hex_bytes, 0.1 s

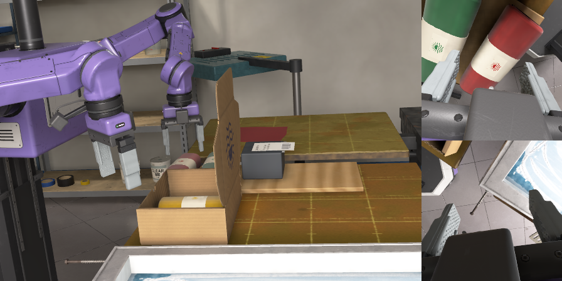R -200 330 1017, 7 100 6, 60 1 -80, 94. L -106 419 1486, 0 100 0, -99 0 -13, 81. Base. Camera 527, -2 26 96, 100 8 0

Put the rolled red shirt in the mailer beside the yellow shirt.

8008008008008008000007D981880F8038008CB224800800800
